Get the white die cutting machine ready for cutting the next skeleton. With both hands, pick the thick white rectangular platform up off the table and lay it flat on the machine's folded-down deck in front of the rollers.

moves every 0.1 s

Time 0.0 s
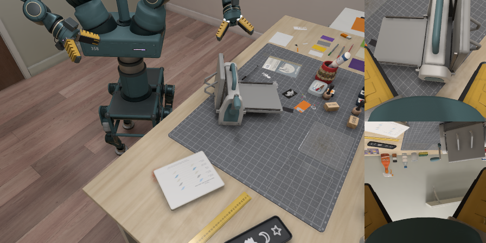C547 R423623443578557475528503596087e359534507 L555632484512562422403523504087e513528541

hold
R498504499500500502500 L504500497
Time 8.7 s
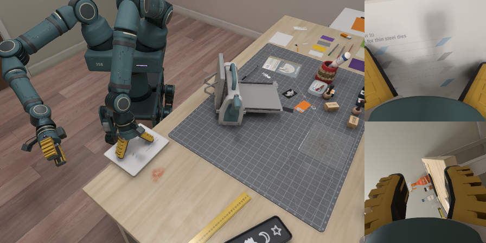C547 R395685374551522417501596526044e325650482 L460695392523592470420500440087e462590465

R506499499496495498500 L500485501500501497490
R506499500496495498500 L499480504501504492460
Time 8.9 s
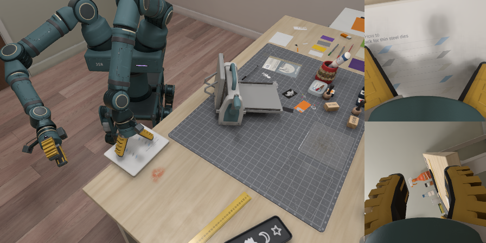C547 R397685373555518418502597523044e326655483 L460691392526592469419503441087e461588466

R505499500497496498500 L498482507502506487460
R507499500496494497500 L497486510503507483460
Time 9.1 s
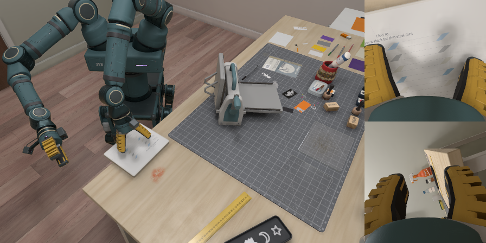C547 R398684373558516420503598521044e326659483 L459687394534589469417513445062e458586468

R510499501495491497500 L497491513504507482469
R511500502495490497500 L496492517504507483500
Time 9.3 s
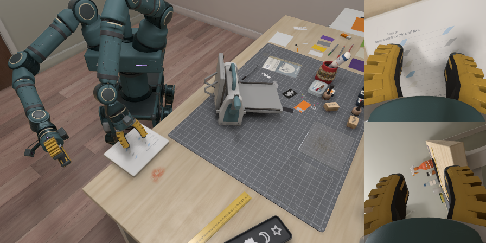C547 R400684374564511424503598518044e329666484 L459686397544585470417525450046e452585470

R512500503495489497500 L495491520503508483500
R512500504495489496500 L495491522503508482500
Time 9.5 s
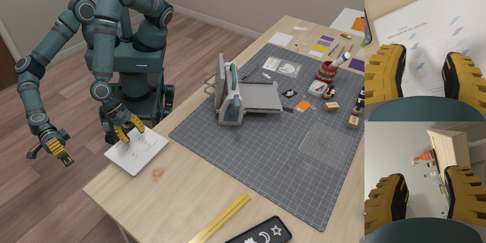C547 R403684374570507429504599514044e332672485 L458684402552579469418537456044e447584473

R511501504495489496500 L495493522503507482500
R512502505495489497500 L494496522504507482500
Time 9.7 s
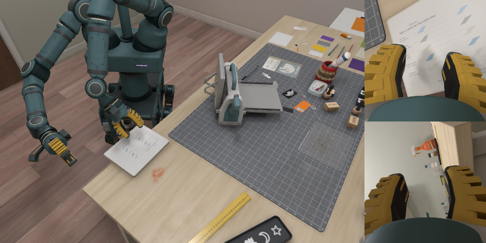C547 R404685375575504433506599512044e336677485 L457682405559574468420546460044e441583476

R513502506496489498500 L494497522504507483500e470503514
R513502507497488498500 L494498522503507483500
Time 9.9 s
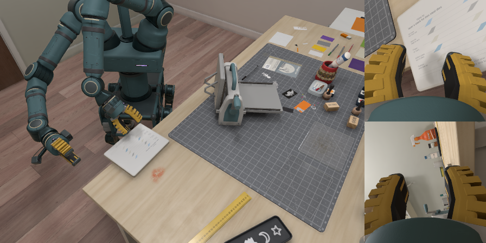C547 R408685377581500441507599509044e339680485 L455682411568565466426559468044e434584479

R513503507497487498500e512500492 L494499522503507482500
R512505507497488498500e509496491 L494501522504507482500
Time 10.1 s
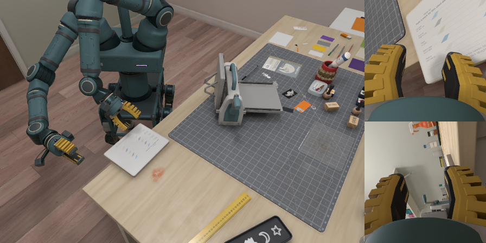C547 R410686378586497449507599508044e341680484 L454682416574557464433569473044e428585482

R512505507497488498500e509494490 L494502522504507483500
R511505508498488499500 L495504521503507483500
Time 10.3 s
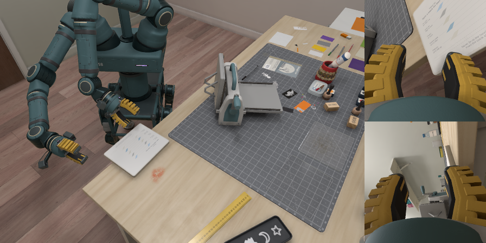C547 R413687380590495457508599506044e343679481 L453682421578549461441578478044e422587485

R512506508498487500500 L495507519503507483500
R512508508498487500500e513491488 L496511516504508482500
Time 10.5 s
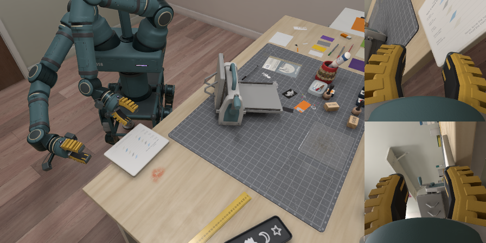C547 R415688382594494466508600505044e346678479 L452684425582539457451585483044e417591488

R511508508498488500500 L497513513504507482500
R509508508498488501500 L498515509503507483500
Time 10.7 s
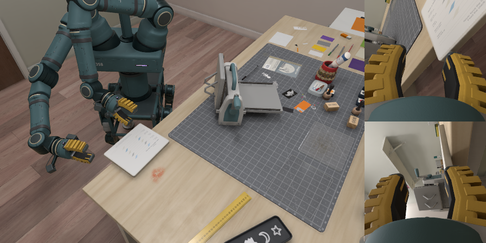C547 R418690384597494475507600504044e349676477 L451687427584529454462592488044e411596490

R510510508498488502500 L497517506503508483500
R509511508498488502500 L499517503503507483500
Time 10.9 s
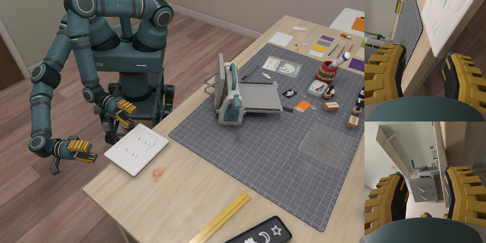C547 R420692385598495483505600504044e353675474 L450690428584520449473596493044e407603491

R508512507498489503500 L500516501503507483500
R507511505498491503500 L500515500503507483500
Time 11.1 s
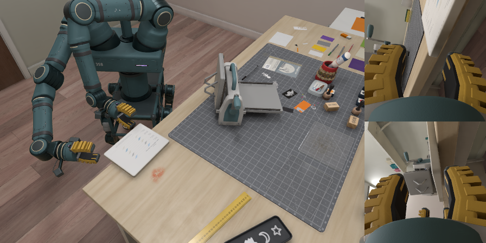C547 R421695387600497491503600502044e357674472 L451694428583510445485599496044e404611491

R506509504498493502500 L499513500503507485500
R504507503498495502500 L500511500502505489500
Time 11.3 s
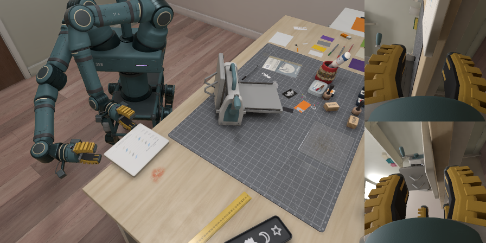C547 R422696387600498495502600501044e361673470 L450696428582504442494600498044e401618492

R503506502498496502500 L500508500501503493500
hold
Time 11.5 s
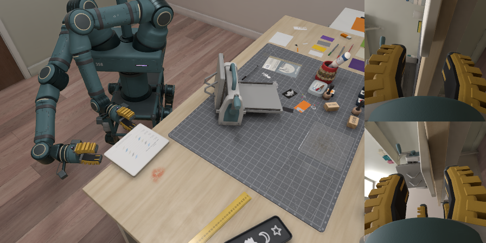C547 R423698388600500499500600499044e364672469 L450698428580500440500600499044e400622492

L500501500
R500500501
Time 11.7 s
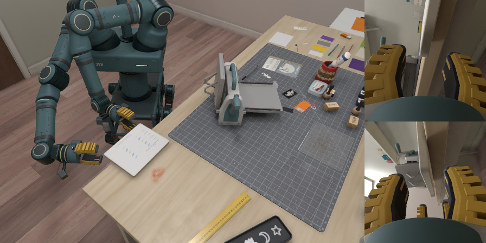C547 R423698388600500499500600499044e365672468 L450698428580500440500600499044e400622493

hold
hold
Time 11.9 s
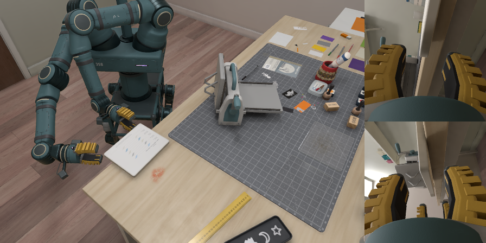C547 R423698388600500499500600499044e364672468 L450698428580500440500600499044e400622493

R503500500 L503500498
R507500500 L507500495
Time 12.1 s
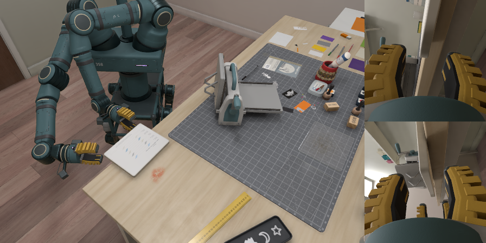C547 R424698388600500499500600499044e365672468 L451698428580500440500600499044e400622492

R513500500 L512500492e503503495
R517500499500500500484 L515500490501500500484e503504495
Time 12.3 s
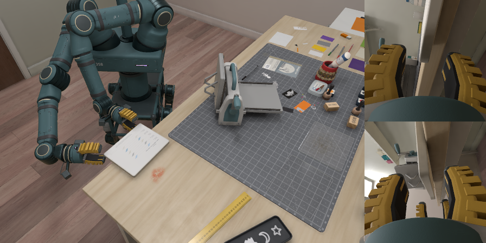C547 R427698388600500499500600499044e366672468 L454698426580500440500600499044e401623491

R518500500 L516500489e505503493
R517500500 L516501489500500500500
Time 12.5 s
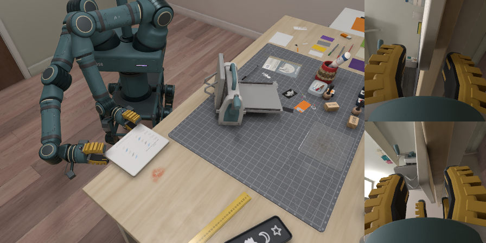C547 R431698388600500499500600500038e368672468 L458698423580500440500600500044e402623490

R515500500 L514500490
R514500500 L512500492
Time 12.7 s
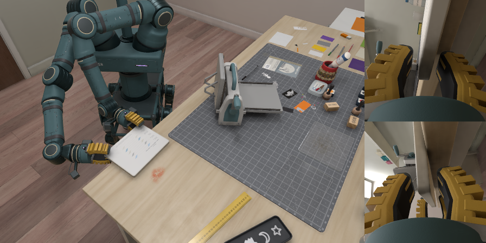C547 R434698388600500499500600499030e369672468 L461698421580500441500600499030e403624488

R510500500 L508500494
R506500499 L505500495
